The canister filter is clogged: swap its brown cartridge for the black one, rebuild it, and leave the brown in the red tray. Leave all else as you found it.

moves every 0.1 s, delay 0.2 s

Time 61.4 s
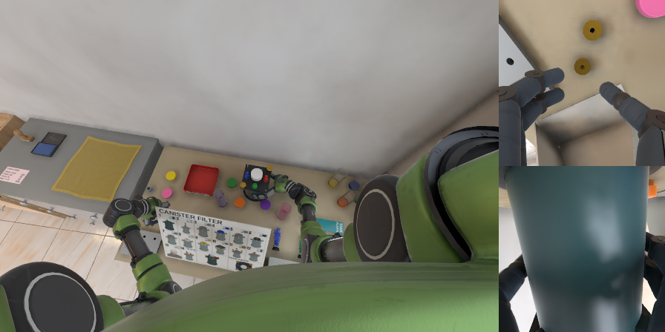C563 R516724342403521511489500401099t500444645i512561646m488560647e556652259 L408716306494600499573505568037t500528645i512474646m488474646e453652228 E486563

L502426501
L508427504499503500500
L516430507499505500500
L530437512499510499500
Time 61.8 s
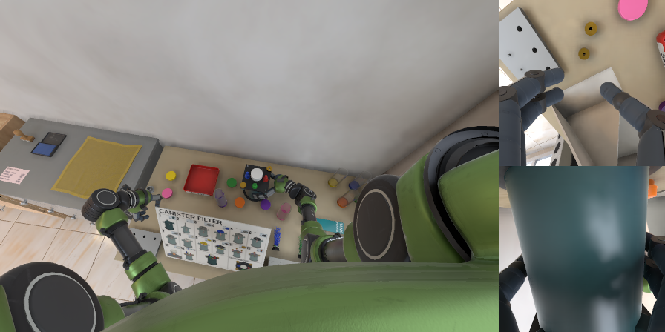C563 R516724342403521511489500401099t500444645i512561646m488560647e556652259 L408693306494600499573505568037t500528645i512473646m488474646e452652229 E486563

L542447517499514499500
L554461522499518499500
L562475525499521499500
L567487527499522498500
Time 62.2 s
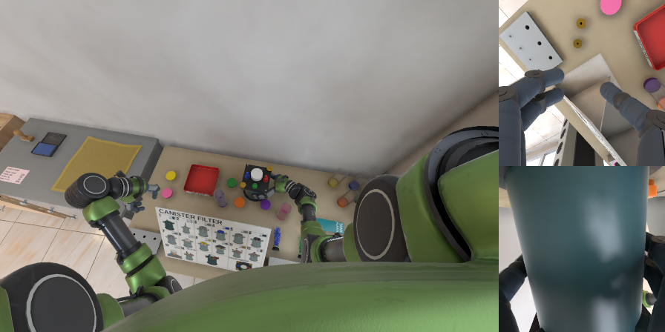C563 R516724342403521511489500401099t500444645i512561646m488560647e556652259 L416675309494600499578505562038t500528645i512473646m488474646e450652233 E486563

L569495528500523498500
L570499528500523498500
L570501528500523498500
L570501528499523498500
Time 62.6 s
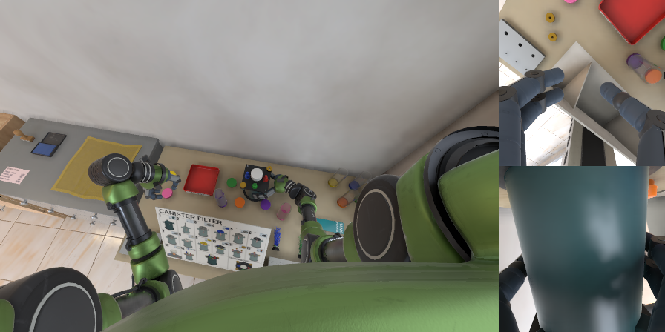C563 R516724342403521511489500401099t500444645i512561646m488560647e556652259 L438668317495600500592505539038t500528645i512473646m488474646e448652238 E486563

L570501528499523498500
L570501529499524498500
L570501529500524498500
L570501529500523498500
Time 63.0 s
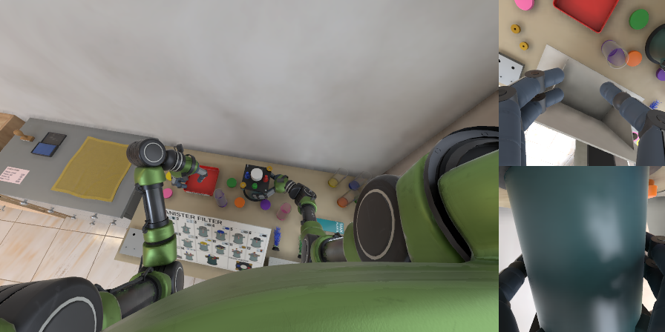C563 R516724342403521511489500401099t500444645i512561646m488560647e556652259 L460668325496600500599504515038t500528645i512473646m488474646e449651248 E486563

L570501528500523498500
L570501528500523498500
L570501528500523498500
L570503528499523498500
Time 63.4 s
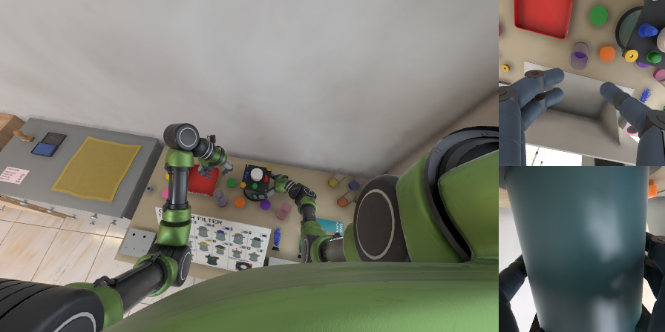C563 R516724342403521511489500401099t500444645i512561646m488560647e556652259 L479668332497600500600503493038t500528645i512473646m488474646e452649257 E486563

L569507527499523499500
L567516526500522499500
L563526525500521499500
L558538523500519498500
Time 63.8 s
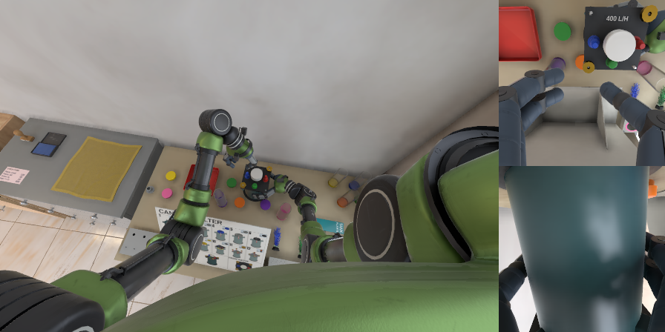C563 R516724342403521511489500401099t500444645i512561646m488560647e556652259 L501669340498600500595502468038t500528645i512473646m488474646e461644270 E486563

L552547521500517498500
L543554517500515498500
L533557514500512499500
L521554509
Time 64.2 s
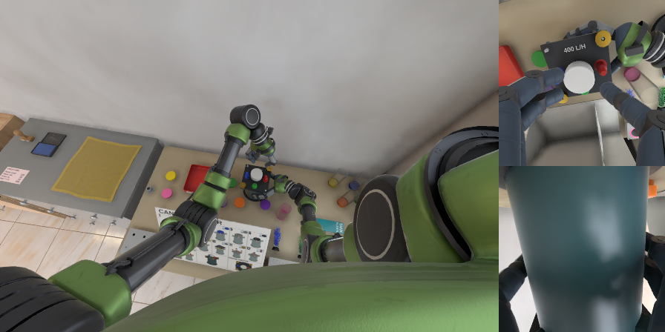C563 R515724342403521511489500401099t500444645i512561646m488560647e556652259 L523681348499600500584501446038t500528645i512473646m488474646e472635282 E486563

L511547505501504499500
L504535502
L501523500
L499513500
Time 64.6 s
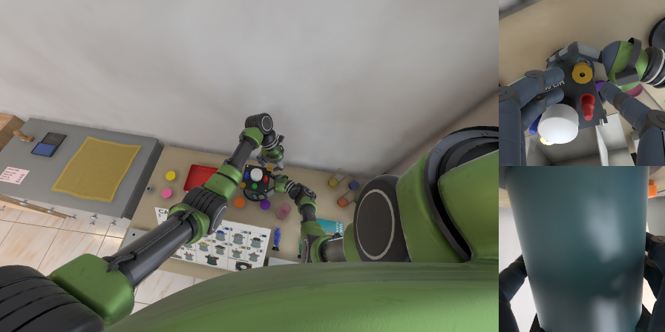C563 R515724342403521511489500401099t500444645i512561646m488560647e556652258 L530696351499600499580500439038t500528645i512473646m488474646e476630286 E486563

hold
hold
hold
hold
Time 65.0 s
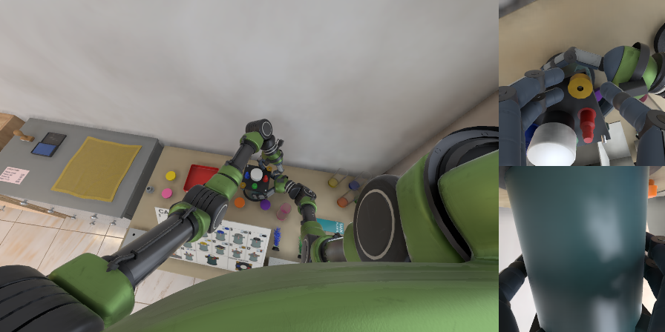C563 R515724342403521511489500401099t500444645i512561646m488560647e556652259 L530702351500600500579500439038t500528645i512473646m488474646e477630287 E486563

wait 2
L496500516
L492500529
L485499534
L480500528
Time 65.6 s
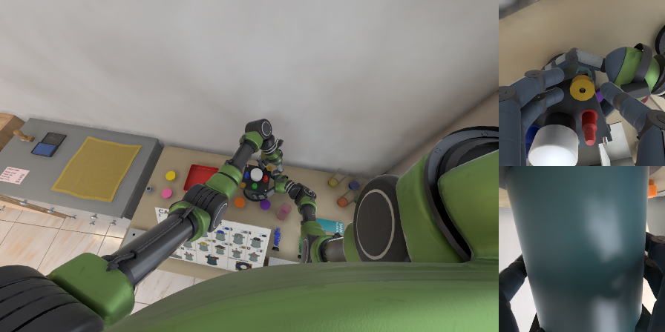C563 R515724342403521511489500401099t500444645i512561646m488560647e556652259 L530702353500600500579500439038t500528645i512473646m488474646e477629288 E486563

L476500512t500497500m500499501
L474500496t500495500
L479500480
L487501469
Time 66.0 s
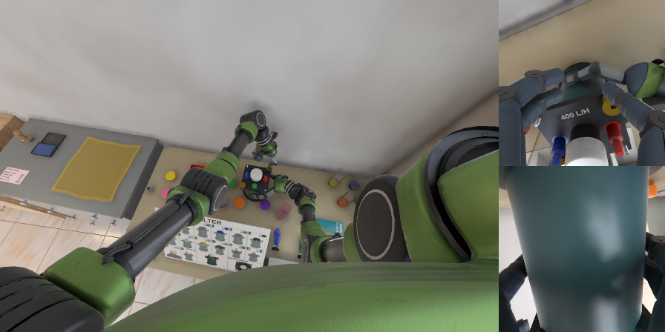C563 R515724342403521511489500401099t500444645i512561646m488560647e556652258 L524702361500600500579500439040t500530646i512473646m488473646e477622296 E486563

L500502468499501501500
L512502473t500505501
L521501488t500507501
L526501503t500509502
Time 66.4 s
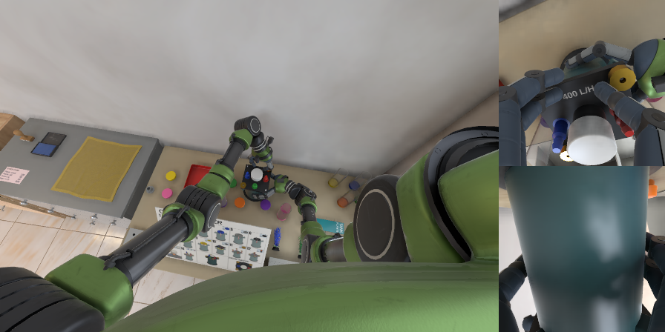C563 R516724342403521511489500401099t500444645i512561646m488560647e556652259 L521702353500600500579500439032t500521644i512473646m488472647e473632286 E486563

L521500520t500509501
L514499531t500506501
L499499532
L487499525t500496500
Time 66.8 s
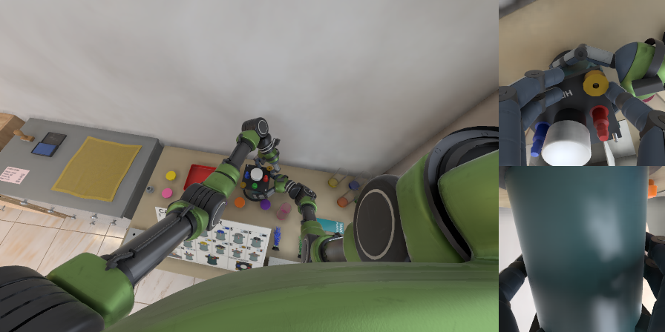C563 R516724343403521511489500401099t500444645i512560646m488560647e556652259 L527702354500600499579500438044t500534646i512473646m488472647e476629289 E486563

L478500510t500494499
L475500495t500492499
L479501480t500492499
L486501468t500494499
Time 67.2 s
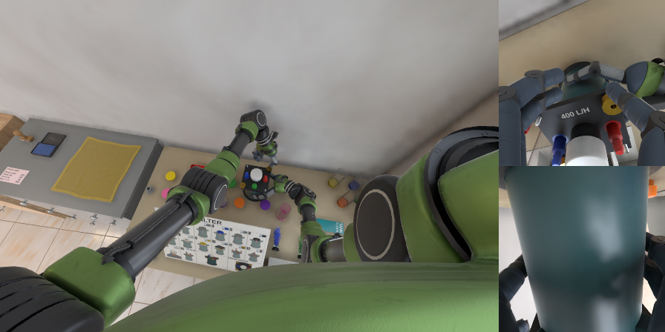C563 R515724342403521511489500401099t500444645i512561646m488560647e556652258 L524701361500600500579500439043t500533646i512473646m488472647e477621296 E486563

L500501467
L512501473t500504501
L521501488t500506501
L525501503t500508502
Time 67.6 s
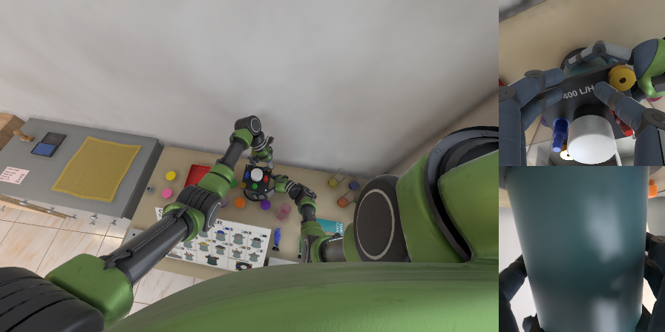C563 R516724342403521511489500401099t500444645i512561646m488560647e556652258 L521701353500600500579500439031t500521644i512473646m488472647e473631288 E486563

L521501519t500509502
L514499532t500507501
L500499533
L487499526t500496499
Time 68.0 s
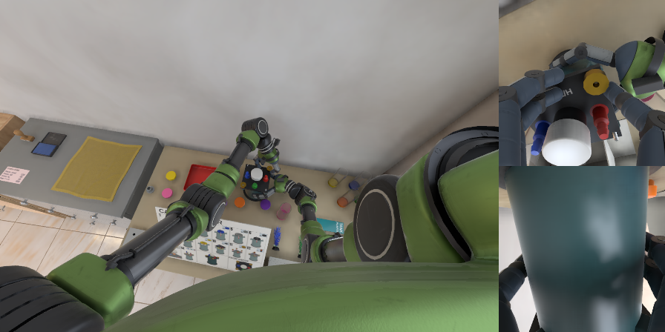C563 R516724343403521511489500401099t500444645i512561646m488560647e556652260 L527702354500600499579500438043t500533646i512473646m488472647e475630288 E486563

L478500510t500493499
L475500495t500493499
L479501480t500493499
L487501468t500495500
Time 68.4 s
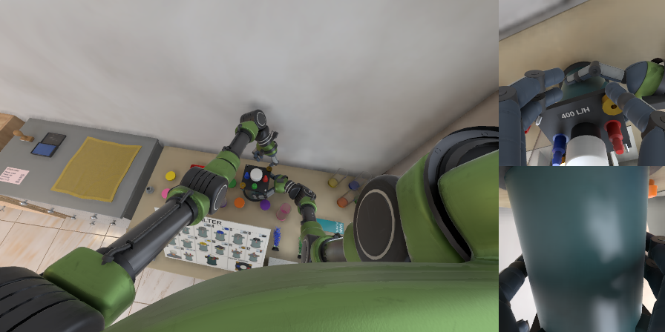C563 R515724342403521511489500401099t500444645i512561646m488560647e556652258 L523701361500600500579500439040t500530646i512473646m488472647e476623295 E486563

L500501467
L512501473t500504501
L521501488t500507502
L525501504t500508502
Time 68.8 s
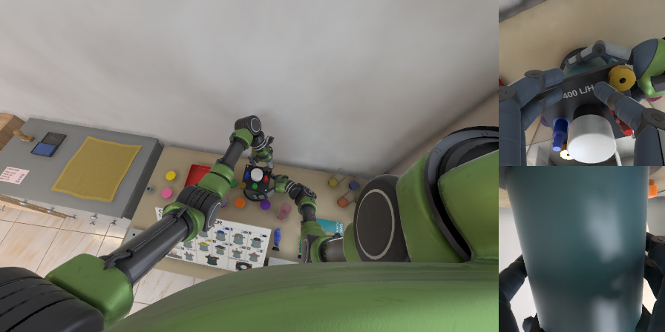C563 R516724342403521511489500401099t500444645i512561646m488560647e556652259 L521701353500600500579500439031t500521644i512473646m488472647e473632286 E486563

L521501520t500509502
L514499531
L500499532
L487499525t500496499
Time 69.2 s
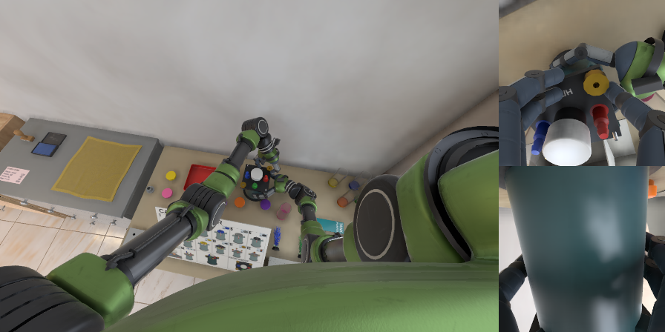C563 R515724343403521511489500401099t500444645i512561646m488560647e556652259 L528702355500600499579500438045t500535647i512473646m488472647e477627292 E486563

L478500511t500494499
L474500496t500492498
L479501480t500492498
L486501468
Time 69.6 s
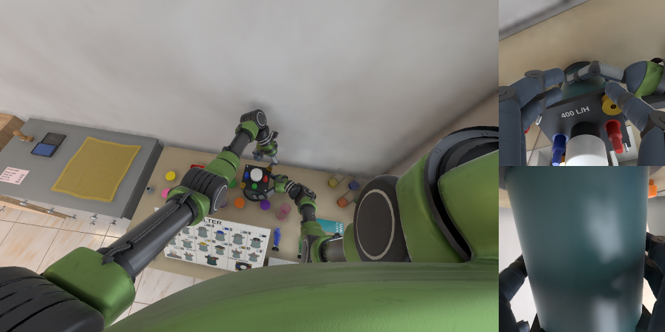C563 R515724342403521511489500401099t500444645i512561646m488560647e556652258 L524701361500600500579500439043t500533646i512473646m488472647e477622296 E486563

L500501467
L512501473t500504501
L521501488t500506502
L525501504t500507502
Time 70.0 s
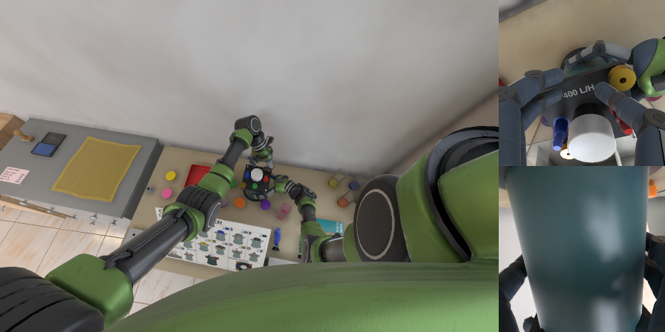C563 R516724342403521511489500401099t500444645i512561646m488560647e556652259 L521701352500600500579500439032t500522643i512473646m488472647e473632286 E486563

L521501520t500508502
L514499531t500505501
L500499532
L487499526t500496500
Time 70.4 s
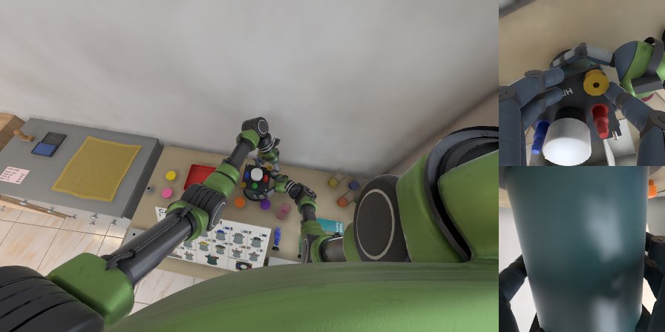C563 R516724343403521511489500401099t500444645i512561646m488560647e556652259 L527701354500600499579500438043t500533646i512473646m488472647e475630289 E486563

L478500511t500494500
L474500496t500492499
L478501480t500492499
L486501468t500495499
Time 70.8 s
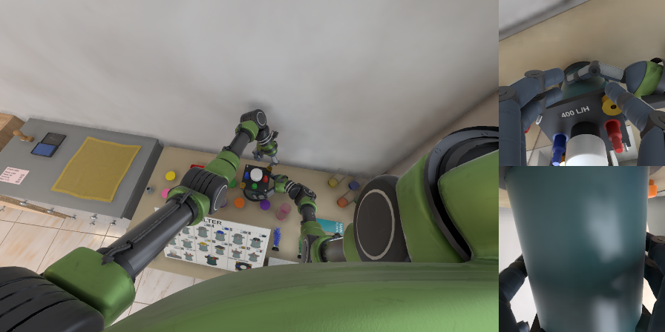C563 R515724342403521511489500401099t500444645i512561646m488560647e556652258 L523701361500600500579500439040t500530646i512473646m488472647e476623295 E486563

L500501467
L512501474t500504501
L521501489t500506501
L524501505t500505501
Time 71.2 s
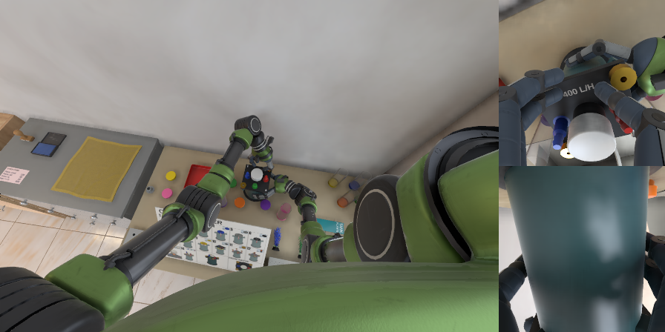C563 R516724342403521511489500401099t500444645i512561646m488560647e556652259 L521701353500600500579500439033t500522645i512473646m488472647e473631288 E486563

L520500520t500504500
L512500530t500501500
L498500531
L485500525t500495499
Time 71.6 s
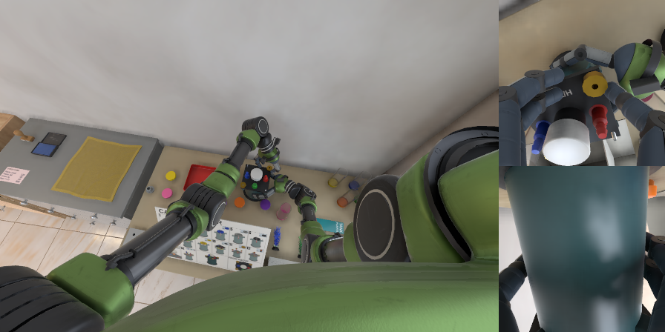C563 R515724342403521511489500401099t500444645i512561646m488560647e556652259 L528701355500600500579500438043t500533646i512473646m488472647e477627291 E486563

L477501510t500494499
L475501495t500495499
L480501480t500497500
L489501470
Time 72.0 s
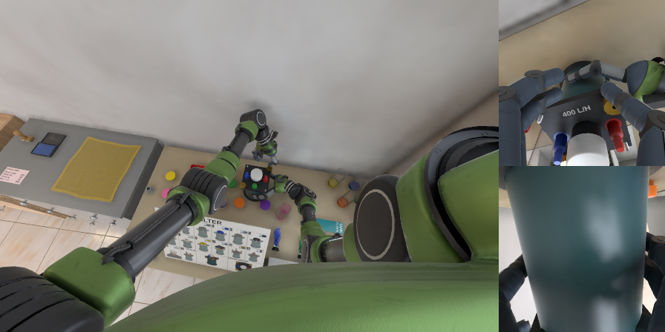C563 R515724342403521511489500401099t500444645i512561646m488560647e556652258 L523701360500600500579500439037t500527645i512473646m488472647e476623295 E486563

L501501469
L513501474t500505501
L526500486t500506502
L533500496t500506501
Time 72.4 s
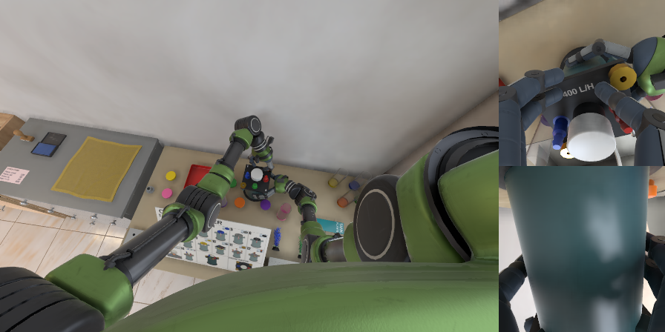C563 R516724342403521511489500401099t500444645i512561646m488560647e556652259 L521701352500600500579500439034t500524645i512473646m488472647e473632286 E486563

L528499502t500504501
hold
L506500501t500499500
hold
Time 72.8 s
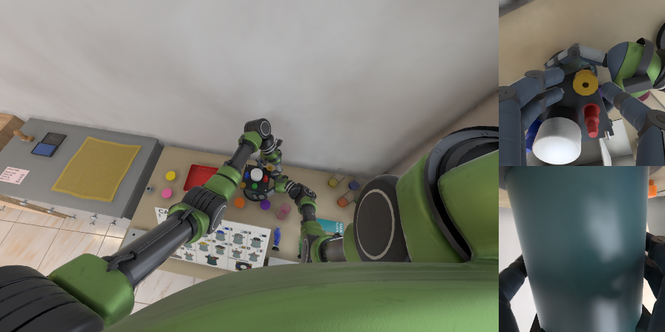C563 R515724342403521511489500401099t500444645i512561646m488560647e556652259 L529701351499600500579500439040t500530646i512473646m488472647e476631286 E486563

hold
hold
L496501515
L491501529
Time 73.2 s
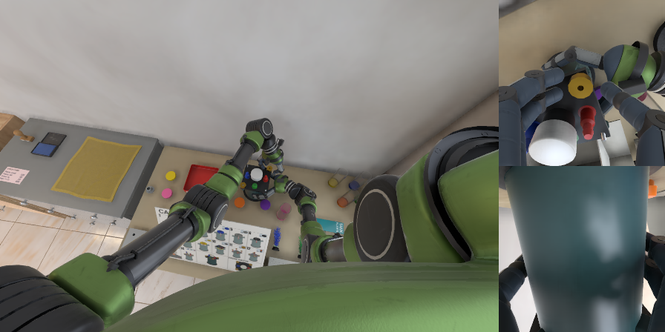C563 R516724342403521511489500401099t500444645i512561646m488560647e556652259 L530701351500600500579500439039t500529646i512473646m488472647e477630287 E486563

L485500535
L480500528
L475501511t500498499
L474501495t500498499
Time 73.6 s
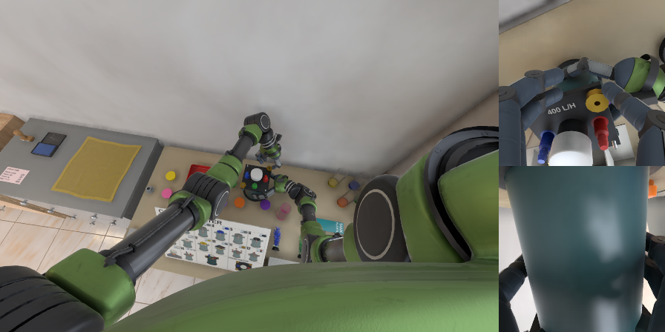C563 R515724342403521511489499401099t500444645i512561646m488560647e556652258 L527701360500600500579500439040t500530646i512473646m488472647e478622295 E486563

L480501480
L489501470500500500500
L502501469
L513501474t500506502
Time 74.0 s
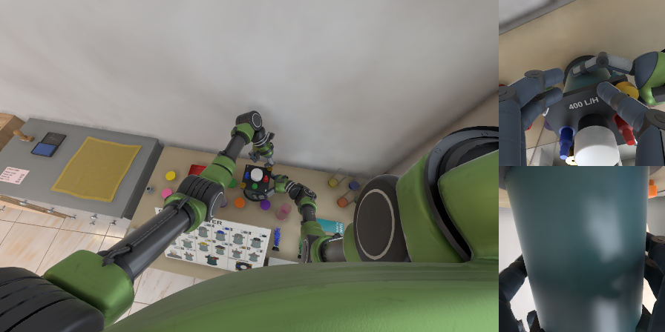C563 R516724342403521511489500401099t500444645i512561646m488560647e556652258 L521701358500600500579500439034t500524644i512473646m488472647e474626293 E486563

L522500489t500507502
L525500505t500507502
L520500520
L511500530t500501500
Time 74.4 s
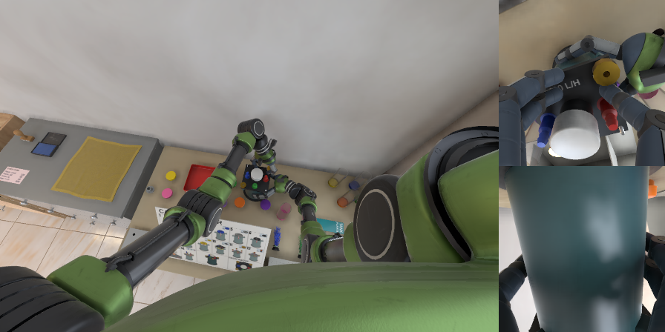C563 R516724342403521511489500401099t500444645i512561646m488560647e556652259 L525701351500600500579500439040t500530646i512473646m488472647e474632286 E486563

L498500530t500498499
L486500524t500496499
L478501509t500495499
L475500495t500495499
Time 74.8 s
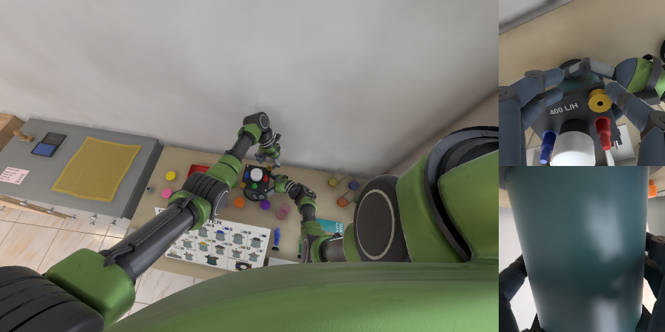C563 R515724342403521511489500401099t500444645i512561646m488560647e556652258 L527701359500600500579500439043t500533646i512473646m488472647e477624294 E486563

L480501480t500496500
L488501470t500499500
L501501469t500502501
L513501474t500505501
